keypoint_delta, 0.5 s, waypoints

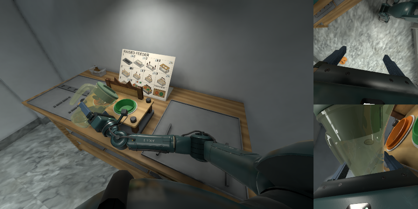R -288 354 371, -72 -19 66, 28 79 54, 94. L -455 258 14, 0 100 1, 43 1 -90, 110. Base. Head -15 42. Camera 532, 0 67 74, 100 0 0

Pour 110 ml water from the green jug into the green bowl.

R498496499519494517492493491 L500500500 B500500500 E499500
